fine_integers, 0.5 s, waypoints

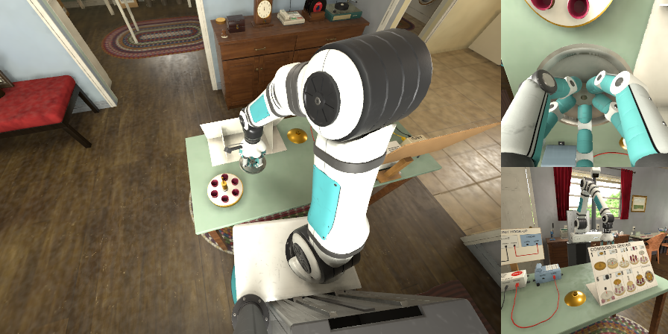R 455 118 163, 0 -1 -100, 73 -68 1, 20, tips 0 -19 146, 16 -5 145, 10 14 146, -10 15 146, -17 -6 146. Base. Camera 10 180 837, 52 -6 -85, -12 -99 0
45491,11823,16256,28731,12509,-32,2019,0,-1868,14625,1647,-541,14522,1011,1431,14578,-1019,1495,14613,-1731,-584,14607,0,0,0

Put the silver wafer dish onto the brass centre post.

40183,25611,16597,28252,13745,30,574,0,-368,13725,139,129,13623,-68,-171,13482,-119,-505,13313,244,108,13427,0,9,1
